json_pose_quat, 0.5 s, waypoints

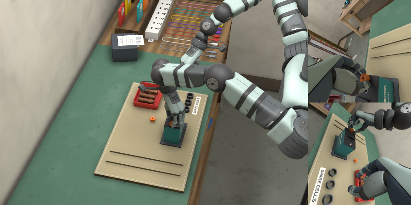R 463 -197 998, -1 0 -100, 58 81 0, 13, tips 12 22 104, 13 57 106, 6 37 62, -8 34 55. L 481 42 965, 0 -1 -100, 72 -70 1, 15, tips 13 -26 104, 20 -53 105, 5 -54 105, -8 -36 47. Base. Camera 265 1357 2236, 16 -73 -66, -97 -23 2
{"right": {"position": [0.463, -0.197, 0.998], "rotation": [0.004, -0.306, -0.952, 0.000], "gripper": 0.013, "thumb": [0.012, 0.022, 0.104], "index": [0.013, 0.057, 0.106], "middle": [0.006, 0.037, 0.062], "ring": [-0.008, 0.034, 0.055]}, "left": {"position": [0.481, 0.042, 0.965], "rotation": [0.004, 0.922, 0.388, -0.001], "gripper": 0.015, "thumb": [0.013, -0.026, 0.104], "index": [0.020, -0.053, 0.105], "middle": [0.005, -0.054, 0.105], "ring": [-0.008, -0.036, 0.047]}, "base": [0.000, 0.000, 0.000]}

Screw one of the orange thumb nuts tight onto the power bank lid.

{"right": {"position": [0.464, -0.196, 0.998], "rotation": [0.003, -0.303, -0.953, -0.001], "thumb": [0.013, 0.022, 0.104], "index": [0.013, 0.057, 0.105], "middle": [0.006, 0.036, 0.062]}, "left": {"position": [0.482, 0.042, 0.965], "rotation": [0.002, 0.908, 0.420, -0.002], "gripper": 0.017, "thumb": [0.013, -0.025, 0.104], "index": [0.020, -0.054, 0.105], "middle": [0.005, -0.055, 0.105], "ring": [-0.008, -0.035, 0.048]}}
